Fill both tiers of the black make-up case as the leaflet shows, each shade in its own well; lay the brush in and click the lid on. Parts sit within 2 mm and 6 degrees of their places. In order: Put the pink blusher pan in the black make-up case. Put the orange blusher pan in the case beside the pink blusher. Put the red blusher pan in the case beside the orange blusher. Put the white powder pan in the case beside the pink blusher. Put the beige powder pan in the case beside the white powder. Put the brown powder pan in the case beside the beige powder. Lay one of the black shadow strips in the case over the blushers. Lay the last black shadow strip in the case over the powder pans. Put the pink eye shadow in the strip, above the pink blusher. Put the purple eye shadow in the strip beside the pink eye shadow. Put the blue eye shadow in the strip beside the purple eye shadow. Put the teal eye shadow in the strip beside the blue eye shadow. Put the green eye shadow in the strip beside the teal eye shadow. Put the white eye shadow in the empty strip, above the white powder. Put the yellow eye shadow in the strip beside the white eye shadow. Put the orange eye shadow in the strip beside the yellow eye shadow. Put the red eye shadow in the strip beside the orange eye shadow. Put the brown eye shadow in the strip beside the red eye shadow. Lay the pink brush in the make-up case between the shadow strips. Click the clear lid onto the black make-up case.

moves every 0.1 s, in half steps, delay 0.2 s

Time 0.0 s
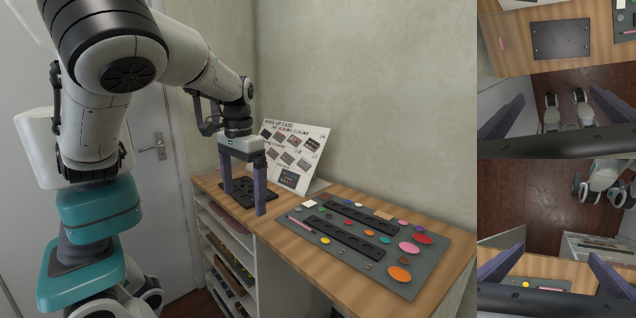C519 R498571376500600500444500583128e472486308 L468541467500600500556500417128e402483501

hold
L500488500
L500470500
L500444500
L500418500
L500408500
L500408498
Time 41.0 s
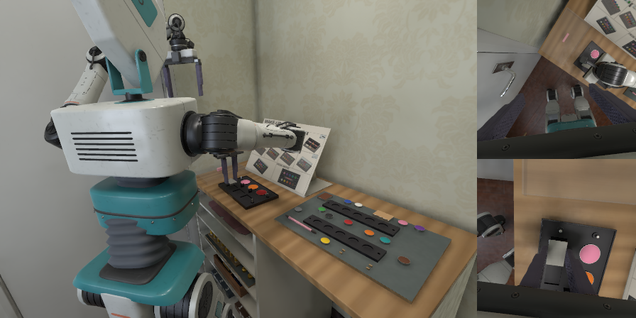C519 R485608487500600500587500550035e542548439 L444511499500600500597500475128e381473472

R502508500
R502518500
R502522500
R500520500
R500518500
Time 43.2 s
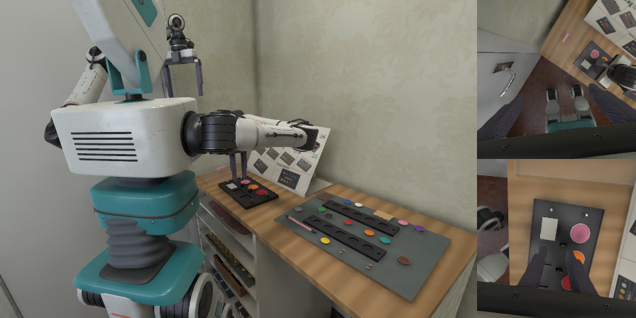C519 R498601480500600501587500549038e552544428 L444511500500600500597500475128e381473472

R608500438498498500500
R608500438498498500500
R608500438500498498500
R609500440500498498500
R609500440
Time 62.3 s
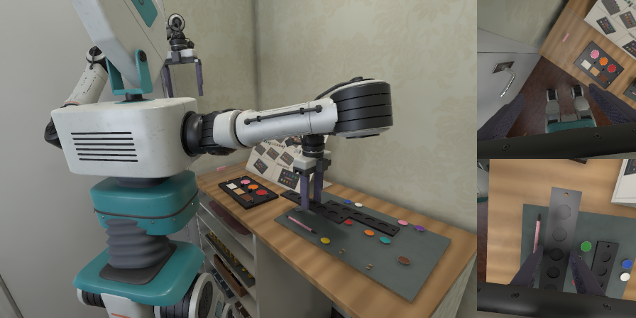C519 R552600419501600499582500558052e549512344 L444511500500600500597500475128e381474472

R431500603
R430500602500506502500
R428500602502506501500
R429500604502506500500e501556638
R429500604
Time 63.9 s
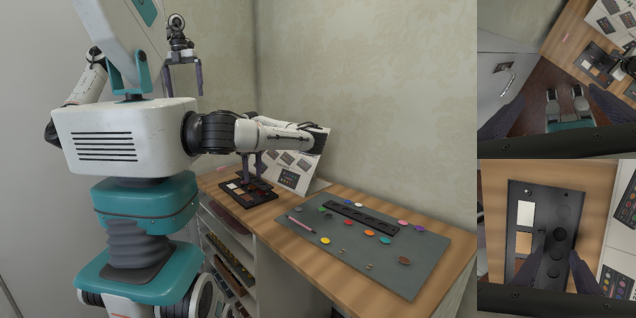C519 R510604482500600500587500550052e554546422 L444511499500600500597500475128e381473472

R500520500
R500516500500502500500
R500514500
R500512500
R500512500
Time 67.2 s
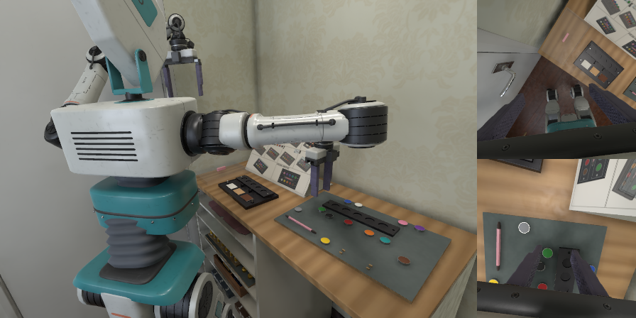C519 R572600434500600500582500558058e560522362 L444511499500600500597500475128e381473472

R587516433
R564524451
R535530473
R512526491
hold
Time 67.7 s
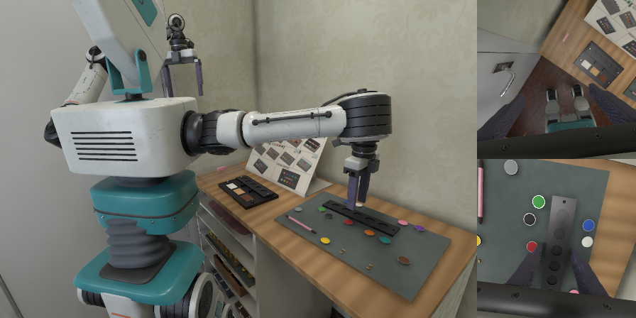C519 R593604416499600501580500559058e556518354 L444511499500600500597500475128e381473472

R500502500
hold
hold
R500518500
R498534500
R498534500
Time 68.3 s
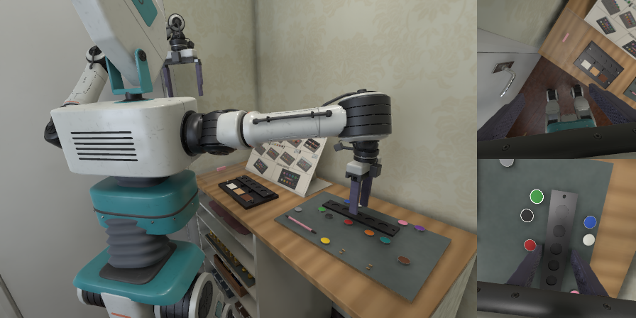C519 R594607416500600501580500559058e556518354 L444511500500600500597500475128e381473472

R500522500500498500484
R500510500
hold
R500500500
hold
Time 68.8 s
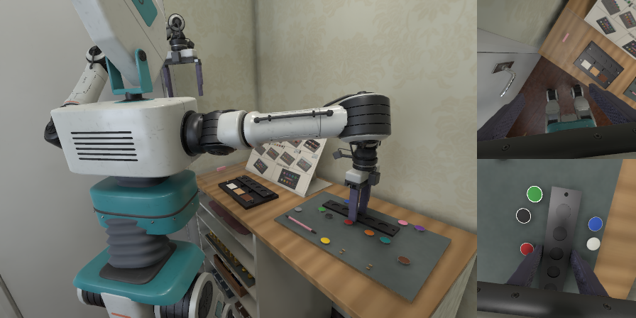C519 R594614416500600500580500560058e557519356 L444511500500600500597500475128e381473472

hold
R500496500
R500478500
R495458503
R471446517
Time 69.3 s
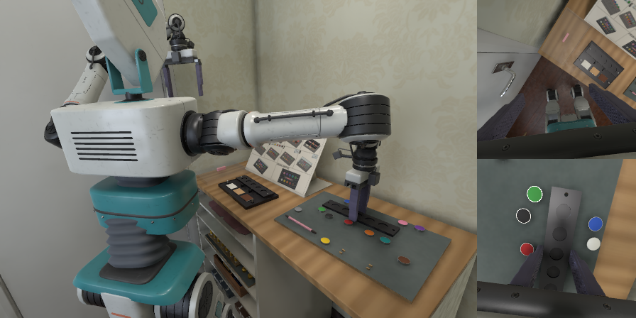C519 R594614416500600500580500560052e557519356 L444511500500600500597500475128e381473472

R446446532500502500500e496502491
R422460544
R404478552500502500500
R394494557498504500500
R395500559499504502500
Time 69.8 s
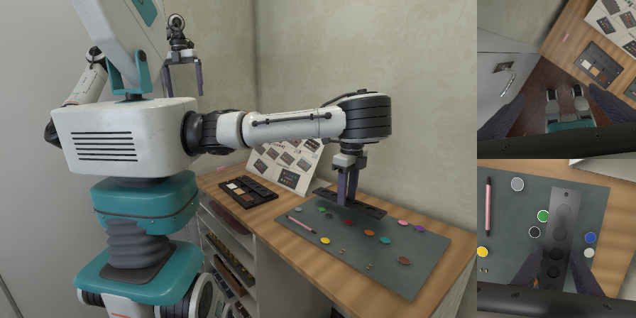C519 R583601422500600501581499559052e556518354 L444511500500600500597500475128e381473472

R395500559500504502500
R395500559502506501500
R395500559500506502500
R394500557500504502500
R396500556500504502500
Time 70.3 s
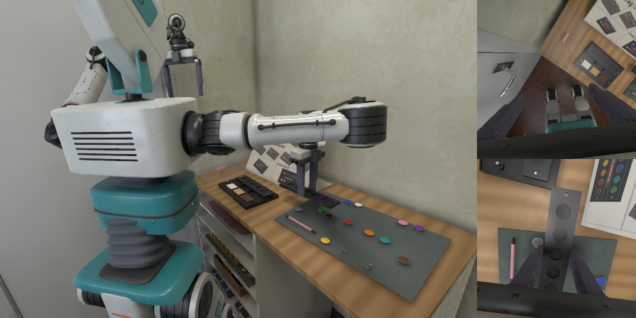C519 R554600439501600500583499556052e561523365 L444511499500600500597500475128e381473472

R395500559500506502500
R395500559e499546612
R395498559502504500500
R394500557500504502500
R396502556500504502500
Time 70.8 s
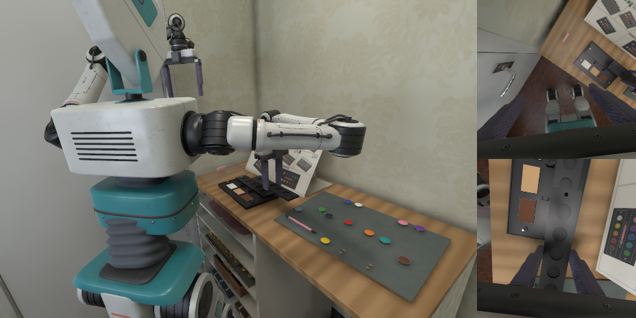C519 R525600455500600500585500552052e564537391 L444511499500600500597500475128e381473472

R404504554
R415508548
R440516531
R467518516
R487512507
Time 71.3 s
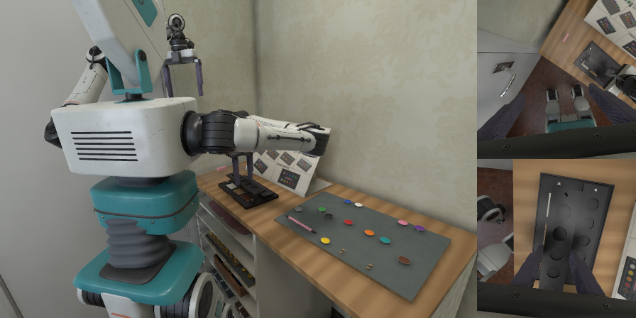C519 R498601470500600500587500550052e554547423 L444511500500600500597500475128e381473472

R499504502
hold
R500500498500502500500
hold
R500500500
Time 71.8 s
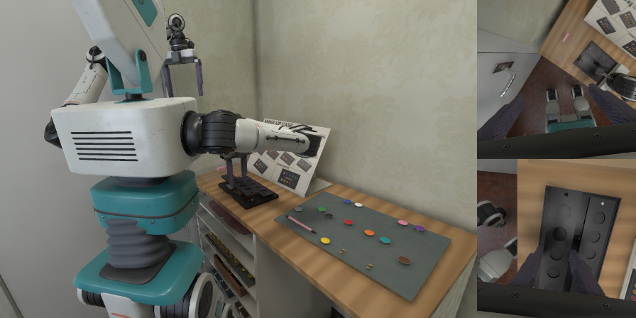C519 R493604473500600500587500550052e551549426 L444511500500600500597500475128e381473472

hold
R502510500
R502520500500498500500
R500520500
R500516500
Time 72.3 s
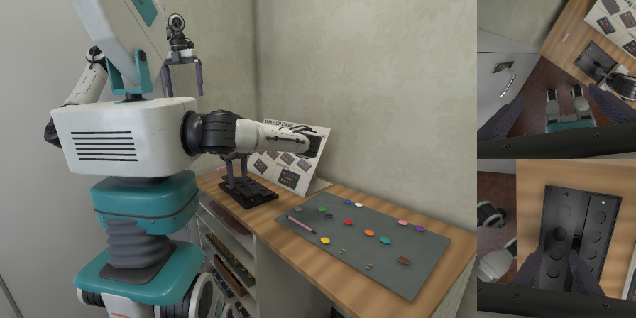C519 R493606472500600500587500549052e551549426 L444511500500600500597500475128e381473472

R500514500
R500512500
R500512500
R500512500
R500508500
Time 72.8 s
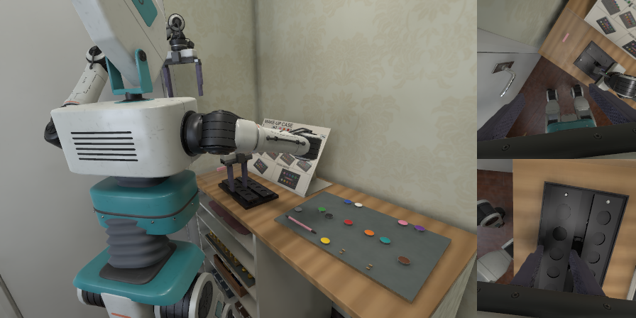C519 R494610473500600500587500550052e551551425 L444511500500600500597500475128e381473472

hold
hold
R500500500500500500510
R500500500500500500506
hold
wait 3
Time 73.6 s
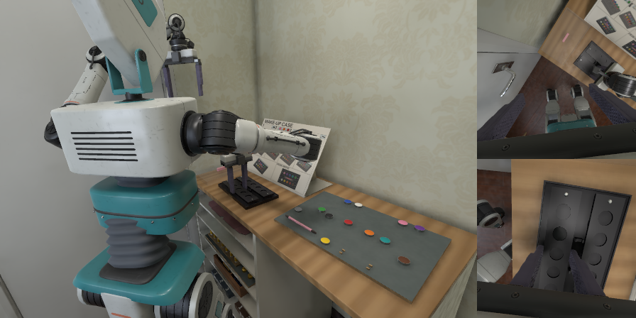C519 R493612473500600500587500550059e551552425 L444511500500600500597500475128e381473472

R500496500
R502478500
R509460496500500500475
R536454481
R567458463
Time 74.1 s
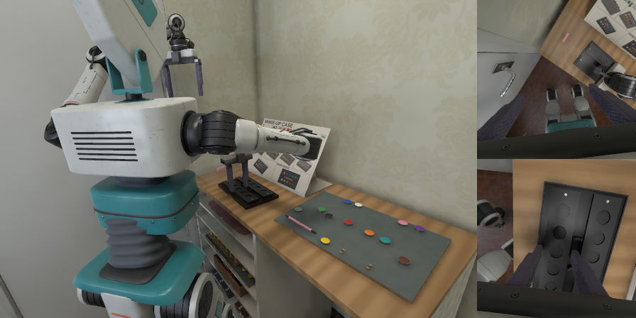C519 R494608472500600500587500550048e551551425 L444511500500600500597500475128e381473472

R591470451
R604486446
R607496443
R609500442
R609500442
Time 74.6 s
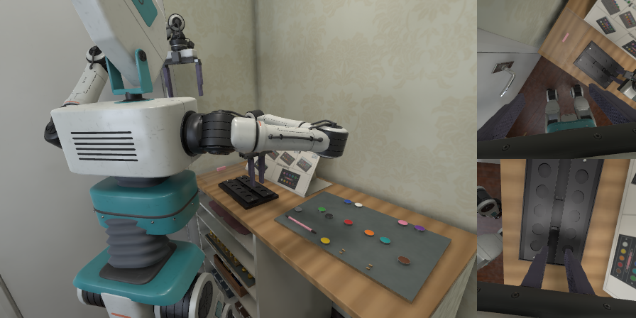C519 R513600462500600501587500550033e561542405 L444511499500600500597500475128e381473472

R609500442
R609500442
R609500442
R609500442e481462424
R609500442
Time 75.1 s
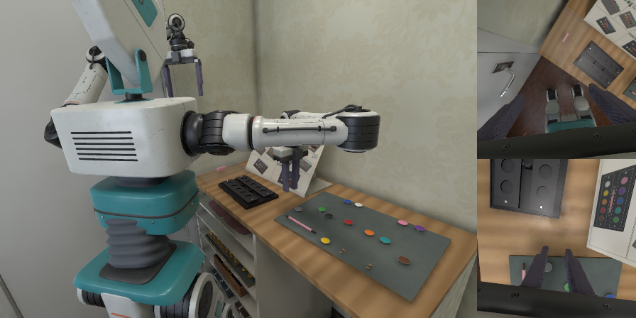C519 R547600444499600501587500550033e563528373 L444511499500600500597500475128e381473472

R609500442
R609500440
R609500442
R607500443
R607500441
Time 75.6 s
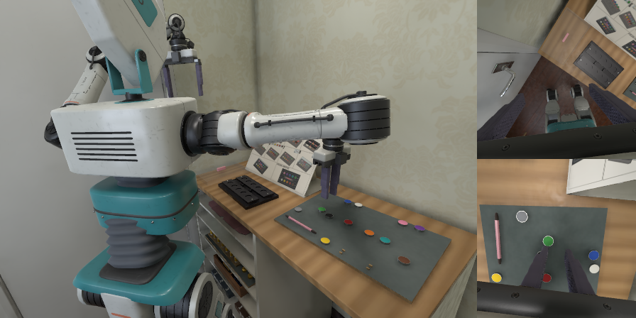C519 R577600427499600501587501549033e558519357 L444511499500600500597500475128e381473472

R609500442500502498500e500506498
R609502442e507512511
R606504445e512514522
R598512447e515520529
R586520454
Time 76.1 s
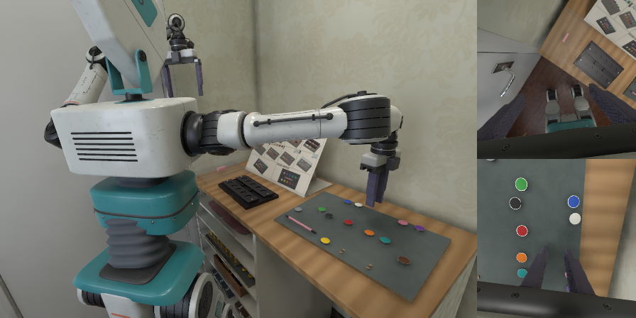C519 R607601411499600501587501549033e557519356 L444511499500600500597500475128e381473472

R555528472
R526532488
R508520498
R502506501
hold
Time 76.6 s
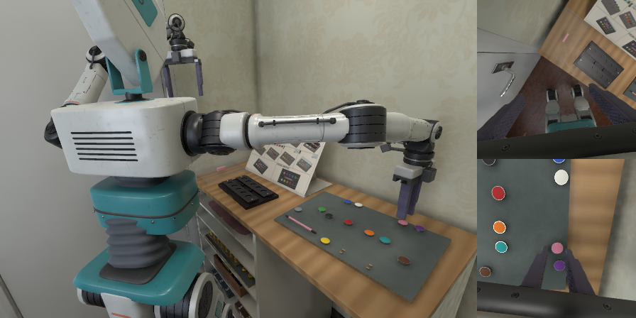C519 R623607402499600501587500549033e561524364 L444511500500600500597500475128e381473472

hold
R499518502
R499532502
R500532502
R500522502500500500483
R500510502
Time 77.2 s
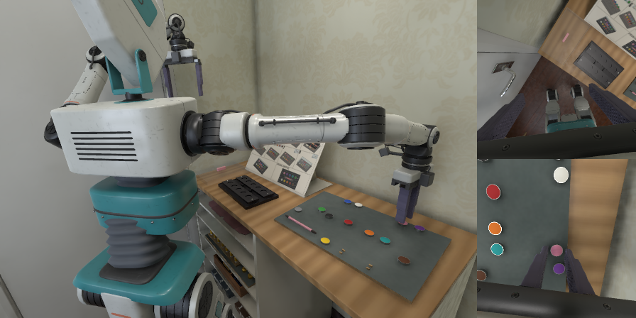C519 R623611402500600500587500549033e561525365 L444511500500600500597500475128e381473472

hold
hold
R500496500
R498478500
R493458504
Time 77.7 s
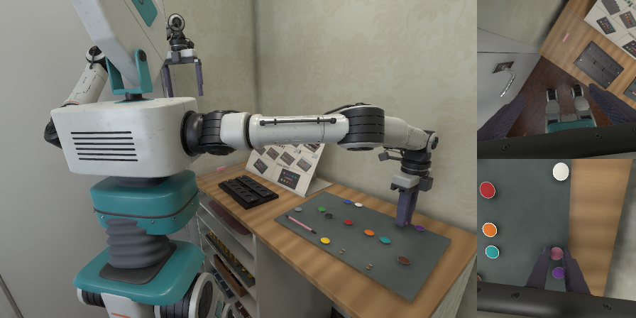C519 R623613403500600500587500549025e561525366 L444511499500600500597500475128e381473472

R469448518
R445448534
R421464548
R403482559
R398494562e492494483
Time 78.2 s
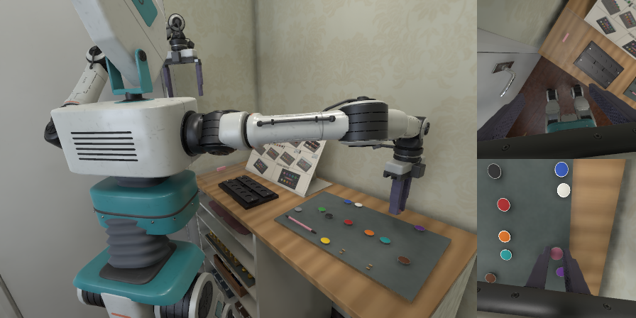C519 R617603407500600500587499549025e559521360 L444511499500600500597500475128e381473472

R396498563e499506496
R396500563
R396502563
R396502563
R396500565
